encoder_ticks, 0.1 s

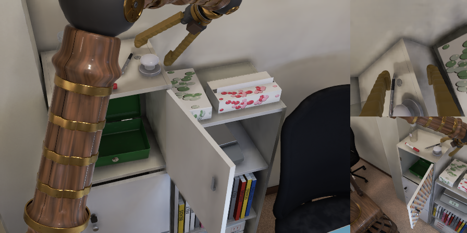R joints -48 24 93 -134 -71 -44, 414 763 1119, -52 44 -73, 77 -12 -62, 94. Camera 202 -369 1841, 18 73 -66, 97 -23 1
1501,2315,3111,522,1235,1545,94

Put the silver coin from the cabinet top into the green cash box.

1500,2329,3113,532,1217,1526,94
